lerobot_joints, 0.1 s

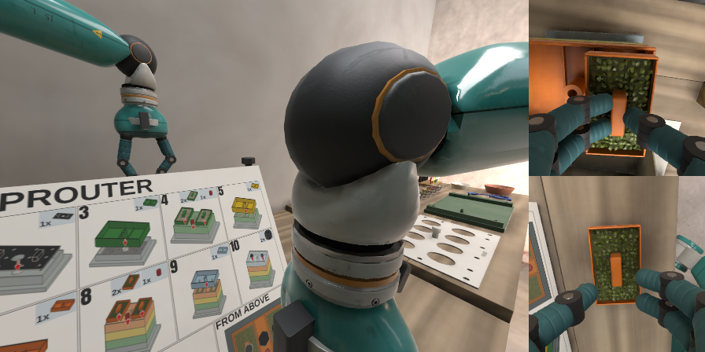R joints 86 39 -82 125 -105 84 70, 300 -39 86, 0 0 -100, -83 -56 1, 31, tips 0 -25 146, 12 23 147, -12 23 147. L joints 106 62 -91 77 -74 83 -14, 561 270 232, -1 1 -100, 66 -75 -1, 7, tips 0 13 145, 12 -11 146, -12 -11 146. Torso joints 468. Base. Camera 201 4 312, 98 5 -20, 5 -100 0
{"right_j1.pos": 85.6, "right_j2.pos": 38.8, "right_j3.pos": -81.9, "right_j4.pos": 124.7, "right_j5.pos": -105.1, "right_j6.pos": 84.0, "right_j7.pos": 70.5, "right_grip.pos": 24, "right_thumb_x.pos": 0.0, "right_thumb_y.pos": -24.6, "right_thumb_z.pos": 145.8, "right_index_x.pos": 11.5, "right_index_y.pos": 23.4, "right_index_z.pos": 146.5, "right_middle_x.pos": -11.5, "right_middle_y.pos": 23.3, "right_middle_z.pos": 146.6, "left_j1.pos": 105.6, "left_j2.pos": 62.3, "left_j3.pos": -91.0, "left_j4.pos": 77.0, "left_j5.pos": -74.0, "left_j6.pos": 83.2, "left_j7.pos": -14.0, "left_grip.pos": 6, "left_thumb_x.pos": 0.0, "left_thumb_y.pos": 13.4, "left_thumb_z.pos": 144.7, "left_index_x.pos": 11.5, "left_index_y.pos": -10.7, "left_index_z.pos": 146.3, "left_middle_x.pos": -11.5, "left_middle_y.pos": -10.7, "left_middle_z.pos": 146.1, "t1.pos": 467.9, "forward.pos": 0.0, "left.pos": 0.0, "turn_left.pos": 0.0}

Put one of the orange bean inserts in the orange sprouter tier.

{"right_j1.pos": 85.5, "right_j2.pos": 38.8, "right_j3.pos": -81.9, "right_j4.pos": 124.6, "right_j5.pos": -105.1, "right_j6.pos": 83.9, "right_j7.pos": 70.4, "right_grip.pos": 25, "right_thumb_x.pos": 0.0, "right_thumb_y.pos": -24.7, "right_thumb_z.pos": 145.8, "right_index_x.pos": 11.5, "right_index_y.pos": 23.5, "right_index_z.pos": 146.5, "right_middle_x.pos": -11.5, "right_middle_y.pos": 23.4, "right_middle_z.pos": 146.6, "left_j1.pos": 104.6, "left_j2.pos": 62.0, "left_j3.pos": -91.9, "left_j4.pos": 77.3, "left_j5.pos": -74.3, "left_j6.pos": 81.4, "left_j7.pos": -13.9, "left_grip.pos": 0, "left_thumb_x.pos": 0.0, "left_thumb_y.pos": 0.8, "left_thumb_z.pos": 139.6, "left_index_x.pos": 11.5, "left_index_y.pos": -1.4, "left_index_z.pos": 141.9, "left_middle_x.pos": -11.5, "left_middle_y.pos": -1.4, "left_middle_z.pos": 141.8, "t1.pos": 468.4, "forward.pos": 0.0, "left.pos": 0.0, "turn_left.pos": 0.0}
